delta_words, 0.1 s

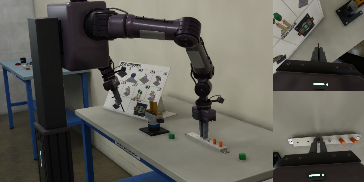R 266 589 1688, 0 100 0, 48 0 -88, 8. L -115 511 2060, 33 94 -8, -22 -1 -98, 5. Base. Camera 621, -1 22 98, 100 5 0

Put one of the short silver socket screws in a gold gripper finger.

R up 4 away 1 tipaway 0 close 8 L right 0 close 4 B500500500
